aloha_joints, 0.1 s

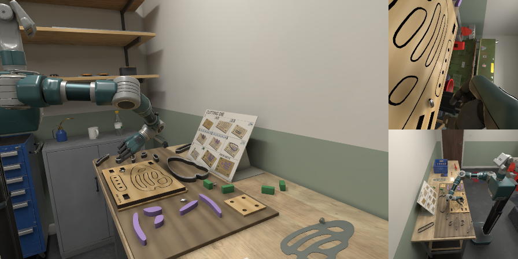R joints 88 18 -121 75 135 -104 156, 390 -47 92, -63 43 -65, -57 -82 0, 11, tips 15 28 125, 16 65 125, 7 43 74, -10 40 66, -21 39 59. Torso joints 819. Base. Camera 194 -1117 416, 46 86 -19, 87 -48 -5
[1.527, 0.311, -2.110, 1.302, 2.363, -1.819, 2.729, 0.11, 0.015, 0.028, 0.125, 0.016, 0.065, 0.125, 0.007, 0.043, 0.074, -0.010, 0.040, 0.066, -0.021, 0.039, 0.059, 0.819, 0.000, 0.000, 0.000]

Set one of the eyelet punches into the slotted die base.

[1.490, 0.337, -2.119, 1.281, 2.378, -1.767, 2.745, 0.11, 0.015, 0.028, 0.125, 0.015, 0.064, 0.125, 0.007, 0.043, 0.074, -0.010, 0.041, 0.066, -0.021, 0.039, 0.059, 0.818, 0.000, 0.000, 0.000]
